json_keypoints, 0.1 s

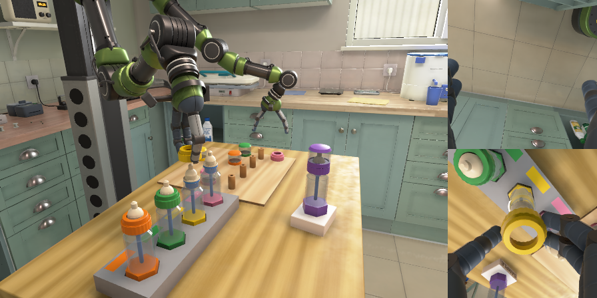R 523 -551 1056, -2 2 -100, -66 75 3, 39, tips 0 -28 145, 12 28 147, -12 28 146. L 601 220 896, 0 0 -100, -100 0 0, 126, tips 0 75 145, 12 -74 147, -12 -74 147. Base. Camera 748 -1087 1262, -26 91 -33, 96 26 -2
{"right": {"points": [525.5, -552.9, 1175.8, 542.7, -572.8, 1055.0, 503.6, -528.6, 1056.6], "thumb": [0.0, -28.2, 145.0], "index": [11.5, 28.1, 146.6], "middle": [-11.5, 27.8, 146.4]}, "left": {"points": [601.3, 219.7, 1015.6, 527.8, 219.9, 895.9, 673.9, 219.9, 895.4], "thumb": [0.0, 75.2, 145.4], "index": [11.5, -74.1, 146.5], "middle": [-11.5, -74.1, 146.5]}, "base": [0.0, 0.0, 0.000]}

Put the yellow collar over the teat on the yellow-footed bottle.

{"right": {"points": [525.5, -554.5, 1171.0, 538.1, -569.4, 1050.5, 508.8, -536.3, 1051.5], "thumb": [0.0, -15.5, 142.0], "index": [11.5, 17.6, 144.5], "middle": [-11.5, 17.4, 143.5]}, "left": {"points": [601.4, 220.0, 1015.6, 527.8, 220.0, 895.9, 673.9, 220.0, 895.3]}, "base": [0.1, 0.0, 0.000]}
